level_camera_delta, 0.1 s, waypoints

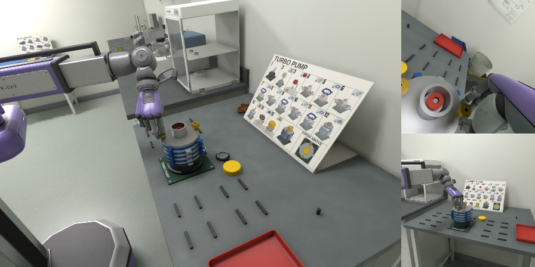R -166 360 585, 0 100 0, 10 0 -99, 15, tips 13 32 121, 24 63 123, 6 61 122, -9 30 71, -17 30 61. Base. Camera 516, -6 54 84, 99 11 0

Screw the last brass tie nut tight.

R502499500499556501486t501504499i499498499m500499500r500501501l500501501 B500500500
